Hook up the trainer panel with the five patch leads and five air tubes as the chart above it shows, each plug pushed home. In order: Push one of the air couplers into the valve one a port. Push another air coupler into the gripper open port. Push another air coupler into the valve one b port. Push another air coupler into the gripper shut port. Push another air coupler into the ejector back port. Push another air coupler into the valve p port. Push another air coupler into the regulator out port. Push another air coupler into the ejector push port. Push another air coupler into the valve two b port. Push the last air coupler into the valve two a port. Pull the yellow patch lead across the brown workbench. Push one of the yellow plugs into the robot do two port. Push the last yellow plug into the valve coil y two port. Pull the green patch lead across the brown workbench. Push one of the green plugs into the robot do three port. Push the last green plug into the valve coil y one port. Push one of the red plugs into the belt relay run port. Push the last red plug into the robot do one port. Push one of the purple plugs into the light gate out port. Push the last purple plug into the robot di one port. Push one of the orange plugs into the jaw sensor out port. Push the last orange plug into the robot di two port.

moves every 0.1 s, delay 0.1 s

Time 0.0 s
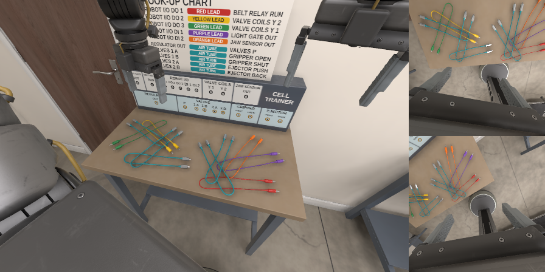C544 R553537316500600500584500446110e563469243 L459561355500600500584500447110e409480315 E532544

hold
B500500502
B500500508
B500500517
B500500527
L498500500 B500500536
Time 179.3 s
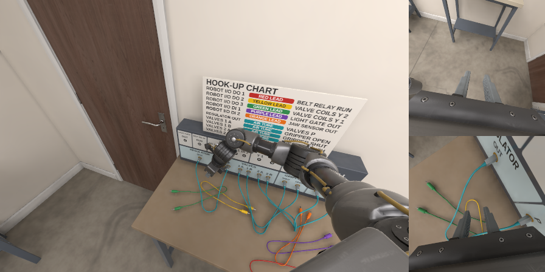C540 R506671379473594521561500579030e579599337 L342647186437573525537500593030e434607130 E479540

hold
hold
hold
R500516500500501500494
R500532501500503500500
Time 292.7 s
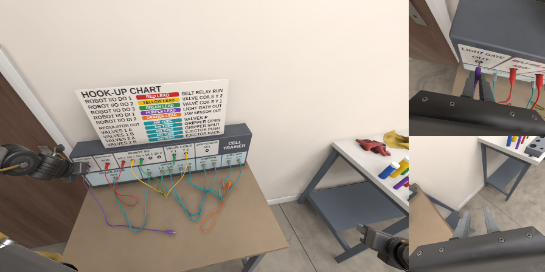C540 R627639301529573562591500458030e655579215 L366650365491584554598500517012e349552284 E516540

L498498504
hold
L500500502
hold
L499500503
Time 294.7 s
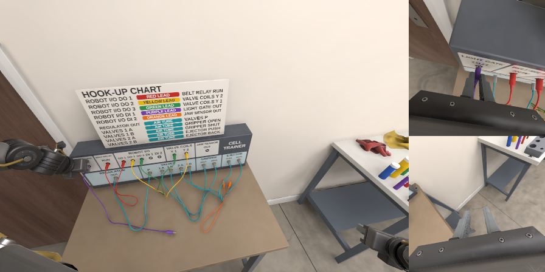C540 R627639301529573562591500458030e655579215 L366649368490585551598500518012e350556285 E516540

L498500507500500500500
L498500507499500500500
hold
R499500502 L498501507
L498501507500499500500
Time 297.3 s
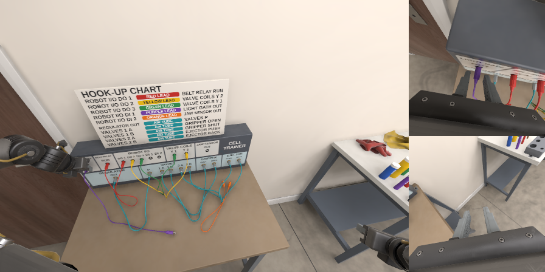C540 R627639301529573562591500458030e655579214 L366650367491588547598501519030e350559285 E516540

hold
L500497499
L502484495500501500500
L508472490499503500500
L527474483499510500500
L546486478499517500500
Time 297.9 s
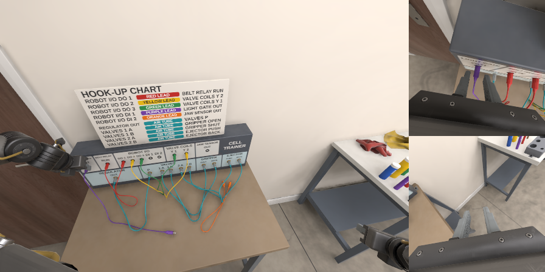C540 R627639300529573562591500458030e655579214 L367644366491588547599501517030e350553284 E516540

L558500474498523500500
L558507474498526500500
L556512474497529499500
L554512474497530499500
L553513474497531500500
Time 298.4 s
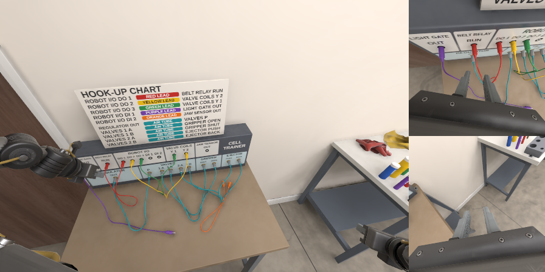C540 R627639301529573562591500458030e655579214 L391643355507589544598501481030e350549283 E516540

L552513475498531501500
L551516476498532501500
L548518476498532501500
L546522476498532501500
L545523476498531501500
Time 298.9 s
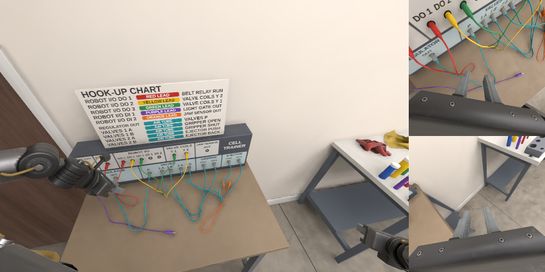C540 R627639301529573562591500458030e655579214 L415650343526591532576501435030e351564285 E516540

L546525476498531502500
L546524476499531502500
L547524476499531502500
L547524475499530502500
L548525475499528502500
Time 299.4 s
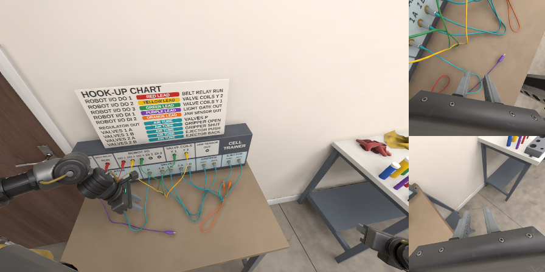C540 R627639301529573562591500458030e655579214 L437662331536592513533500406030e360588292 E516540

L547525475499526502500e537535525
L543526476500522502500e536529523
L537526480500518502500e532522520
L526526485500512501500e524517512
L515523492500507501500e515512505
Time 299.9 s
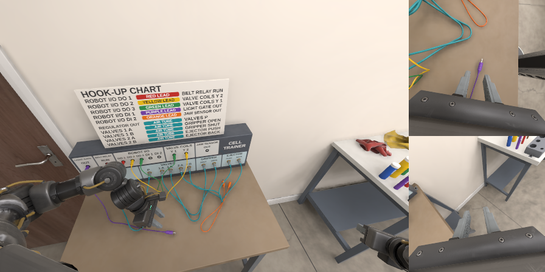C540 R627639300529573562591500458030e655579214 L458674320535594498494500400030e377605302 E516540

L505515496e506507500
L502507499500501500500
L500501500
hold
hold
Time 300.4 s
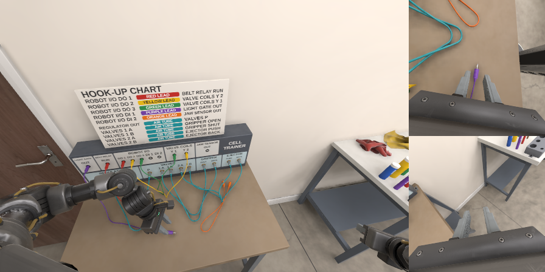C540 R627639301529573562591500458030e655579214 L462680318534594495487500401030e381608303 E516540

hold
L498509500500498500500
L497518501500497500500
L497525501500497500500
L498524501500497500500
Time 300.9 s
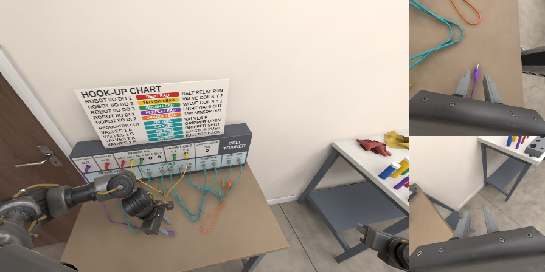C540 R627639301529573562591500458030e655579214 L462683318534594496489500401030e381609302 E516540

L499520500
L500515500
L500509499
hold
hold
